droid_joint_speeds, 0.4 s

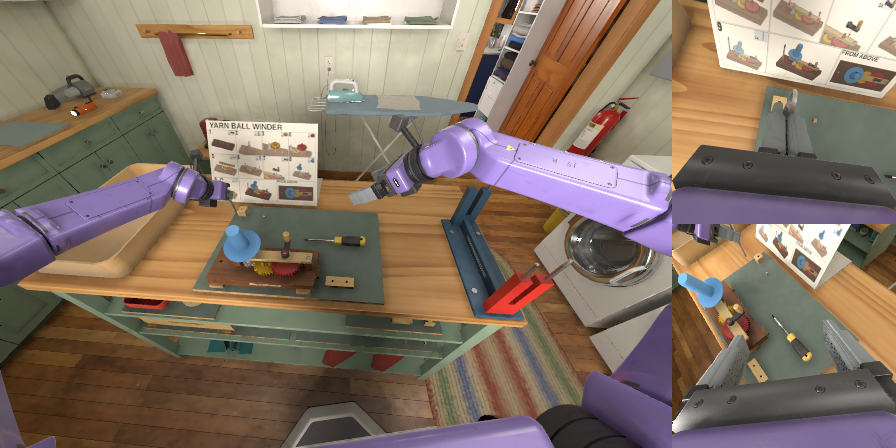R joints 131 59 64 113 98 52 -13, 548 -128 278, 49 56 -67, 75 -66 0, 94. L joints 113 44 55 80 77 41 21, 729 276 146, 69 -11 -72, -17 -99 -1, 6. Torso joints 737. Base. Head -6 46. Camera 131 -9 594, 69 -7 -72, -11 -99 0

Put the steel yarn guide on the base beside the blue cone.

[0.00, 0.00, 0.00, 0.00, 0.00, 0.00, 0.00, 0.00, 0.52, 0.70, -0.26, 1.04, -0.57, 0.31, 0.30, 1.00, 0.000, 0.000, 0.000, 0.000, 0.00, 0.00]
